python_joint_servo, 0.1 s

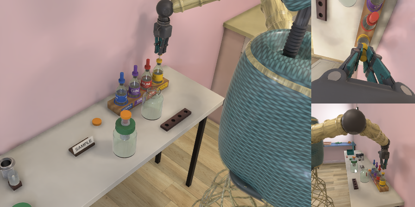R joints 117 62 49 107 98 70 -39, 698 -405 242, 0 0 -100, 98 -20 0, 13. Torso joints 801. Base. Camera -39 1032 1197, 35 -69 -63, -85 -51 8
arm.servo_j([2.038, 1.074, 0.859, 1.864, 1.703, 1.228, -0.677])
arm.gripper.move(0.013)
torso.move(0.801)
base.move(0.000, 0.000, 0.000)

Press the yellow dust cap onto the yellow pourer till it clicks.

arm.servo_j([2.016, 1.069, 0.850, 1.862, 1.689, 1.200, -0.672])
arm.gripper.move(0.000)
